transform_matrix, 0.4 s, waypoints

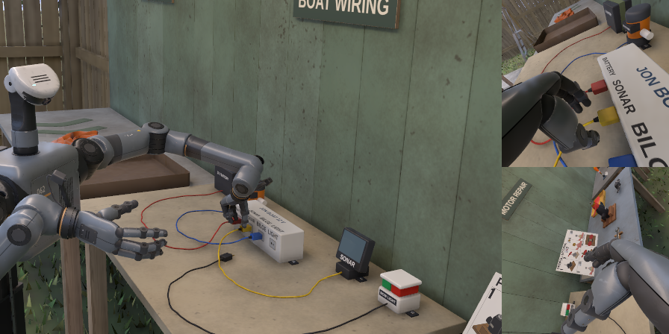R 492 -255 383, 60 80 -1, 75 -57 -33, 96, tips 17 -13 122, 29 106 123, 6 107 125, -18 107 121. L 473 556 86, 12 21 -97, 80 -60 -3, 42, tips 16 -18 123, 26 -77 125, 6 -76 125, -13 -42 61. Base. Camera 989 -1385 858, -23 93 -28, 97 25 3
right matrix: 0.268 0.755 0.599 0.492 -0.187 -0.569 0.801 -0.255 0.945 -0.326 -0.011 0.383; gripper: 0.096; thumb: 0.017 -0.013 0.122; index: 0.029 0.106 0.123; middle: 0.006 0.107 0.125; ring: -0.018 0.107 0.121
left matrix: 0.592 0.797 0.119 0.473 0.771 -0.603 0.206 0.556 0.236 -0.030 -0.971 0.086; gripper: 0.042; thumb: 0.016 -0.018 0.123; index: 0.026 -0.077 0.125; middle: 0.006 -0.076 0.125; ring: -0.013 -0.042 0.061
base: 0.000 0.000 0.000

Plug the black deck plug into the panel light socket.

right matrix: 0.267 0.755 0.599 0.492 -0.188 -0.569 0.801 -0.256 0.945 -0.327 -0.010 0.383
left matrix: 0.463 0.869 0.173 0.468 0.803 -0.494 0.332 0.463 0.374 -0.015 -0.927 0.094; gripper: 0.054; thumb: 0.016 -0.011 0.124; index: 0.027 -0.082 0.125; middle: 0.006 -0.082 0.125; ring: -0.013 -0.040 0.067
